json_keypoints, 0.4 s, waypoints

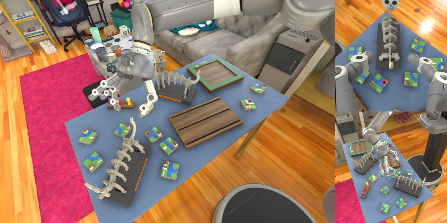R 622 405 242, -45 54 -71, 74 67 4, 64, tips 0 -45 176, 30 123 158, 0 43 178, -30 124 157. Camera 255 455 638, 56 -29 -77, -50 -86 -4
{"arm": {"points": [675.5, 340.3, 327.2, 590.5, 377.3, 240.2, 653.3, 433.6, 243.7], "thumb": [0.0, -44.9, 175.8], "index": [30.3, 122.7, 158.4], "middle": [0.0, 42.8, 178.2], "ring": [-30.3, 124.3, 157.4]}}

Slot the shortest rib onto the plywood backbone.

{"arm": {"points": [708.3, 302.2, 335.8, 622.6, 338.9, 249.1, 685.7, 395.6, 252.2], "thumb": [0.0, -45.6, 176.3], "index": [30.3, 124.7, 157.1], "ring": [-30.3, 126.0, 156.0]}}
